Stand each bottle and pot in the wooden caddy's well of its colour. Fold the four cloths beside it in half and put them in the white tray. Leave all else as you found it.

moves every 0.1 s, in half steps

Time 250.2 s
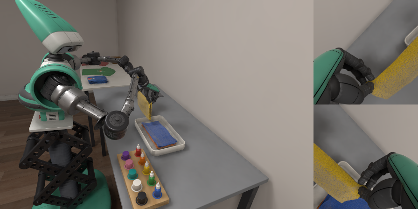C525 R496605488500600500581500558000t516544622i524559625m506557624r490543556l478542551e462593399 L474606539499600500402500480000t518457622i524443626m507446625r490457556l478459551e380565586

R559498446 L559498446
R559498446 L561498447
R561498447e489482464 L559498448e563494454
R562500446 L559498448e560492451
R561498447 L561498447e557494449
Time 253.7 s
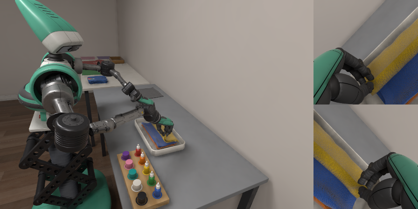C525 R515630443513599505580486558000t516544622i524559625m506557624r490543556l478542551e439575359 L493632493512599506403513480000t517456623i523442626m506446625r490457556l478459551e413575555

R480518490501500499500 L478520491500500497500
R481518491501502499500 L480518493500500497500
R478520491501500496500 L480518493501500496500
R480518490 L478520491
R481516491501500499500 L480518493501500499500
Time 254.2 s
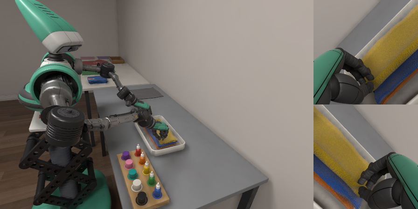C525 R510635441515599506580484558000t516544622i524559625m506557624r490543556l478542551e436568357 L488637491515599506403516480000t517456623i523442626m506446625r490457556l478459551e412579556

R484514491501502499500 L484514494501500499500
R488510492 L488510495501500499500
R493506496 L493506496
R497502497
hold
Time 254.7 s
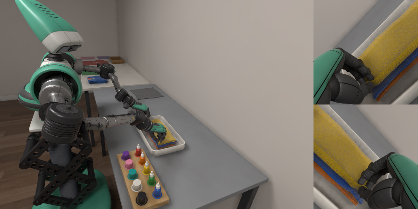C525 R508638439516598507580483558000t516544622i524559625m506557624r490543556l478542551e435565356 L486639490516599507403517480000t517456623i523442626m506446625r490457556l478459551e412580555

R500500500
hold
Ri497486495m500489495 L499500501i497516494
Rt501511495i498491497m500494497r500499502l500499501 Lt500487494i498511496m500506496r500500502l500501501
Rt499495501i500500499m500503500r500498506l501499503 Lt499504499i500500498m501496499r500501503l501502506
Rt499484503i500507500m500509501l501497506 Lt498516501i500492499m501488500r500502508l501502505
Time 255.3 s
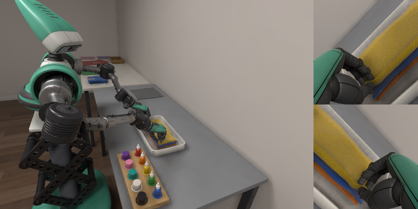C525 R508638439516599507580483558003t516542622i524560625m506559624r490541560l478541553e435566356 L486639490516599507403517480001t517458622i524441625m506444624r490458559l479460554e412580555

Rt499482502i500508500m500510501r500499507l501498507 Lt497518502i500491499m501487501r500501505
Rr500499505 Lt498515502l500500502
Rt500495500i500502500m500502500 Lt499505501m500497501r500500502
Rl500500501 Li500500501r500501503l500500502
Rr500500501 Lt500499500r500500502
Rt500501500 Lm500501500r500500502l500500502
hold
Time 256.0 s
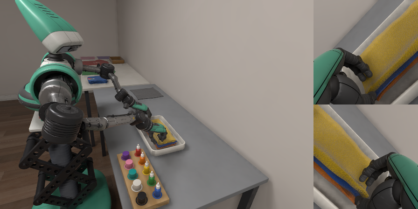C525 R508638439516599507580483558026t515527624i523567625m506567625r490540566l479539559e435566356 L486639490516599507403517480026t515474624i524433626m507433626r490460566l478461559e412580556

hold
R500492500 L500492500
R500484500 L500484500e503486500
R500472503499498501500 L501474499e504480501
R500464503 L501464499499500501500
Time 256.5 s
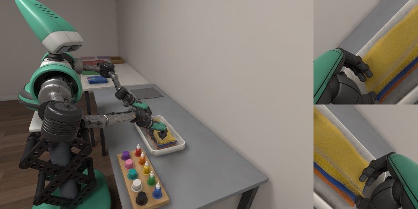C525 R508633440515599507580484558025t515527624i523567625m506567625r490540566l479539559e435564356 L486635490516599507403517480025t515473624i524433626m507433626r490460566l478461559e412578556

R500458503500500503500 L501458501499500504500
R502456507499500504500 L503456505
R502458518 L502458513500500503500
R502464531497500503500t500498500i500502500m500502500 L503464527499500504500t500502500i500498500m500498500
R504472552499500504500 L504470549497500506500
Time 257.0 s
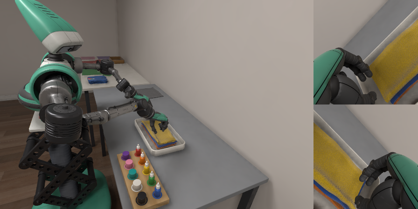C525 R508623444512599505580487558027t515526624i523568625m506568625r490540566l479539559e436565357 L486625494512599506403513480027t515474624i524432626m507432626r490460566l478461559e412573558

R505480572497500506500t500497500i500503500m500503500 L505476569497498506500i500498500m500498500e471482547
R508482587497500506500e553618566 L506484583497498506500t500502500i500498500m500498500e463482553
R508484593497498506500t500497500i500502500m500502500 L507486592497500506500i500498500m500498500e458486553
R507484597496498504500m500502500 L507484595497500506500t500502500i500497500m500497500e455488551
R505486596496500504500t500497500i500502500m500502500 L505486593496498507500e457492545
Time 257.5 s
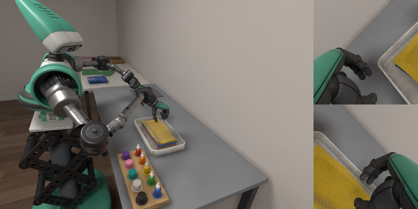C525 R509619468506600503580493559034t515522624i524571625m506572625r490540566l479539559e449592375 L487620517507600503403507479033t514477624i524429626m507429626r490460566l478461559e402569571

R507486595497500506500i500502500m500502500 L507486595497498506500t501503500i500498500m500498500e460492539
R510490594497498506500 L510490594497498506500e461492535
R512494594 L514492593t500502500
R517498593 L515498591499500501500
R519502592500500500500 L518502591500500503500
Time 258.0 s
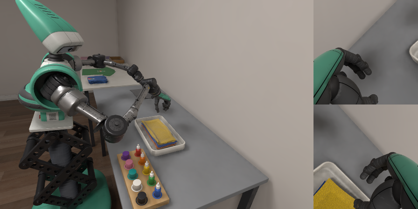C525 R512617493503600501580497560037t515521624i524573625m506573625r490540566l479539559e460599401 L489619542503600501403503478037t515479624i524427626m507427626r490460566l478461559e391568580

R519504592 L519504592
R521506591500500500500 L522504592499498501500
R522506592500500500500 L521506591e488498508
R522506592 L521506591
R522506592500498500500 L522504592500500500500
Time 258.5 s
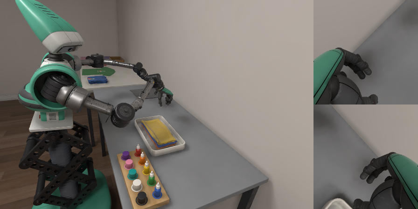C525 R517619518501600500580499561037t515521624i524573625m506573625r490540566l479539559e464596426 L494620567501600500403501477037t515480624i524427626m507427626r490460566l478461559e387568582

R524506591 L521504591
R522506589 L522504589500498500500
R522506581503500500500 L520504582
R518506570 L518502570500498500500
R515504549 L510502549
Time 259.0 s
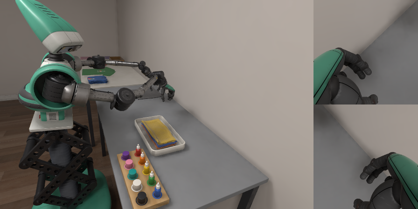C525 R522620539500600499579501562037t515521624i524573625m506573625r490540566l479539559e461587450 L499622588500600499403500476037t515480624i524427626m507427626r490460566l478461559e390570581

R509502529 L506500529
R506502511 L502500513
R503500503
R501500499500500500500 L500500500501500501500
hold
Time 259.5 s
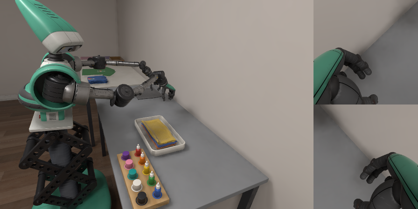C525 R523620542500600500579500561037t515521624i524573625m506573625r490540566l479539559e459584455 L499622591500600500403500476037t515480624i524427626m507427626r490460566l478461559e391571580

hold
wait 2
L500498497
R500500497
L501498499
hold
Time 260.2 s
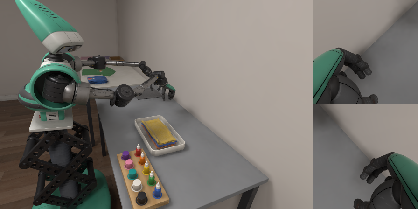C525 R523620542500600500579500561037t515521624i524573625m506573625r490540566l479539559e459584455 L499622591500600500403500476037t515480624i524427626m507427626r490460566l478461559e391571580

hold
hold
B500502500
B500508500
B500517500
B500527500
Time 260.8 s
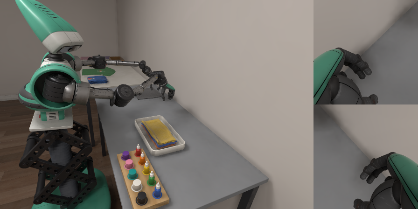C525 R522620544500600500579500561037t515521624i524573625m506573625r490540566l479539559e457584458 L498622593500600501403500476037t515480624i524427626m507427626r490460566l478461559e390571583

B501536500
B501543500
B501549500
B500554500
B501558500
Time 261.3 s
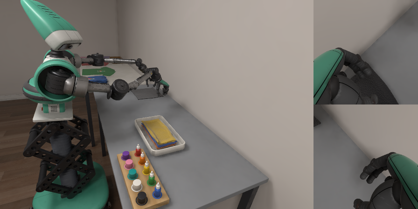C525 R512621566500600500579500561037t515521624i524573625m506573625r490540566l479539559e448584480 L488622615500600500403500476037t515480624i524427626m507427626r490460566l478461559e380571604

B501561500
B501562501
B500560501
B501558500
B501554500
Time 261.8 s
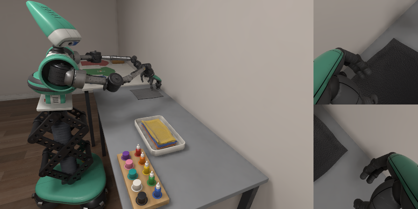C525 R498620596500600500579500562037t515521624i524573625m506573625r490540566l479539559e434584509 L474622645500600500403500476037t515480624i524427626m507427626r490460566l478461559e367571633

B500548500
B500541500
B501534500
B501526500
B500517500
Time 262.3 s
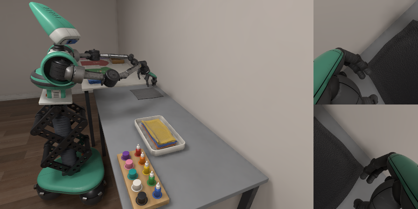C525 R489620615500600500579500562037t515521624i524573625m506573625r490540566l479539559e426584527 L466622663500600500403500476037t515480624i524427626m507427626r490460566l478461559e358571652

hold
hold
hold
hold
hold
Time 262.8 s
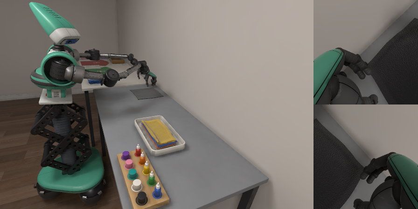C525 R489620615500600500579500561037t515521624i524573625m506573625r490540566l479539559e425584529 L465622664500600500403500476037t515480624i524427626m507427626r490460566l478461559e357571653

hold
hold
hold
hold
hold
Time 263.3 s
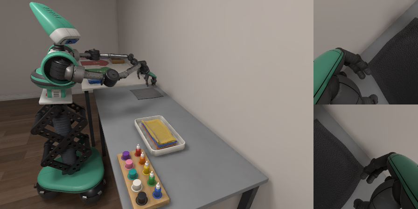C525 R489620616500600500579500562037t515521624i524573625m506573625r490540566l479539559e425584529 L465622664500600500403500476037t515480624i524427626m507427626r490460566l478461559e357571653

hold
R501512501 L501514501
R504528501 L504530501
R509548502501500499500 L507548504
R510560504501502496500 L510558507500500497500
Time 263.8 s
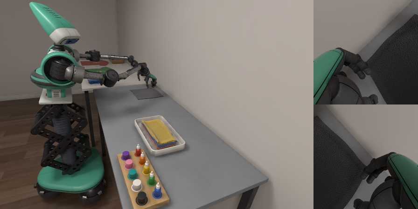C525 R490626616500600500579500562037t515521624i524573625m506573625r490540566l479539559e424585530 L466628665500600500403500476037t515480624i524427626m507427626r490460566l478461559e359573652

R512566505e492504509 L512568505
R509564505503500497500e495496512 L510566507501502499500
R509554502e492494515 L509558505501502499500
R506546503e490496518 L506548503
R503536500e491498516 L501538501
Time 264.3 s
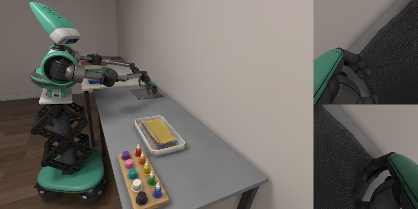C525 R492642617502600501579497561037t515521624i524573625m506573625r490540566l479539559e421585534 L468644666501600500403501477037t515480624i524427626m507427626r490460566l478461559e363581647

R500528500e492500512 L501528501
R500520500 L500520500
R499516499 L499518499501500499500
R500510500 L500512500
R501508499 L500510500
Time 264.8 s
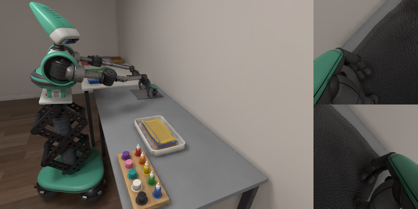C525 R492647617502600502579497561037t515521624i524573625m506573625r490540566l479539559e419585537 L469649667502600501403502477037t515480624i524428626m507428625r490460566l478461559e363583646

Li500499500m499499500
hold
Rt500499501 Lm499498500
R500506500499502499500 Li500498499m500498500
Rt500498501
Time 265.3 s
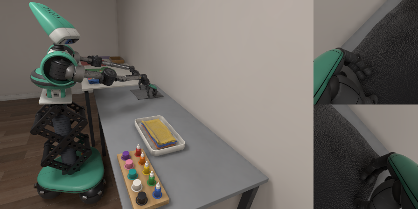C525 R492647617503600501579497561037t515521625i524573625m506573625r490540566l479539559e419585537 L469649666502600501403502477038t515480624i523427625m506427625r490460566l478461559e364583645

R503506500500500500500t500498500
hold
Rt500498500 Lt501497500m500501500r500500499
Rt500501500i500499500m500498500 Lt501491499i500503500m500503499r500500498l501500499
Rt500506499i500497499r500500499 Lt502482496i499507499m500508498r500500497l501500497
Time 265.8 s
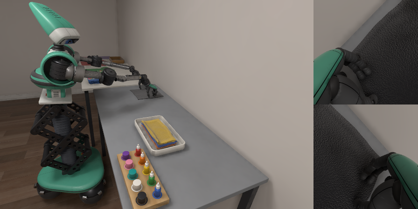C525 R492647617503600502579497561037t515521624i524573625m506573625r490540566l479539559e419585538 L469649666502600501403502477037t515479624i524427625m506427625r490460566l478461559e364583645

Rt501512498i500494499m500495499r500500497l500501498 Lt503472492i499512498m500512496r500500497
Rt501516497i499493499m500493498l501500497 Lt502475493i499510498m500510497r500500497l501500497
Rt501514497r500500497l501500497 Lt500491498m500505500r500500497
Rt501508499i500497500r500500497l501501497 L500502500t499504503i500503501m500501502r500500497l500499498
Rt500502500m500499500l500500498 Lt499507504i500501501m500499502l500500498
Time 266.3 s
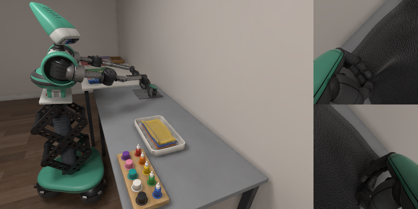C525 R493648618503600502579497561019t516533622i523566624m506566624r490540562l479539556e419585538 L469650667502600501403502477004t517456619i523436624m506439622r490460561l479460555e364583645

Rt500499501i501500500m500500501r499500500l501500500 Lt499509503i500500501m500497502r499500500l501500500
Rt500494501i500502500m500502501r500500502l500500502 Lt499512503i501497501m500494502r500500503l501501502
Rt499492501i500503500m500503501r500501504l500500504 Lt499514503i501495501m500492502r500500504l500502503
Rt499491502i500503501 Lt499513502i501494501r500501503l500499504
R499504499t499491502i500503501m500503501r500500502 Lt499512502i501494501m500493502r500500502l500499503
